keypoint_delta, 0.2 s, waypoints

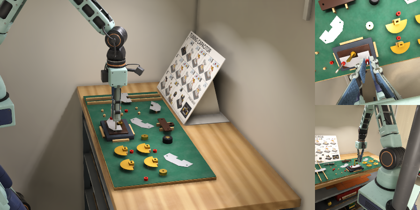R -122 748 1709, 0 100 0, 25 0 -97, 12. Base. Camera 851, 1 38 92, 100 -3 0

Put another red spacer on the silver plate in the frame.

R500526500501500496499500504 B500500500
